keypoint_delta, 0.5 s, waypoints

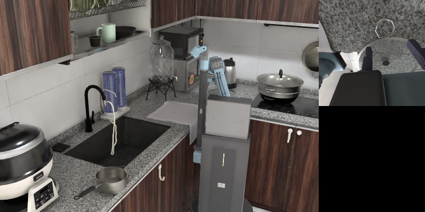R 394 929 2737, -18 98 5, 23 0 97, 72. Base. Camera 1032, 0 37 93, 100 0 0

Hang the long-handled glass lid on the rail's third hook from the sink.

R476562518497501502504501500 B500500500
